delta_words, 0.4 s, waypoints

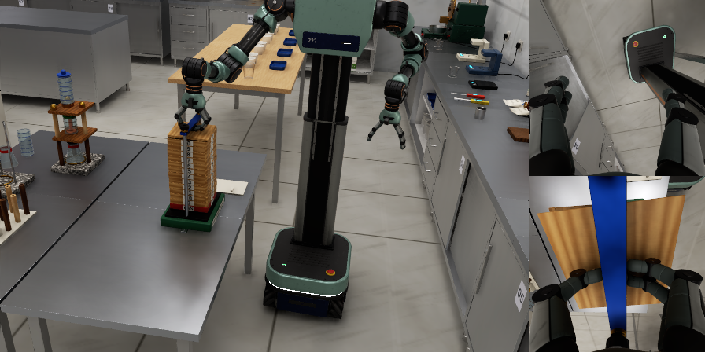R -237 716 1771, -5 100 0, 99 5 -15, 27, tips 0 -25 130, 12 19 131, -12 18 131. L 563 834 2016, 0 100 0, -89 0 46, 126, tips 0 75 145, 12 -74 147, -12 -74 147. Base. Camera 1085, 2 45 89, 100 -4 0

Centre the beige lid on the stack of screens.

R right 0 tipaway 0 close 17t500510496i500491497m500492497 L right 0
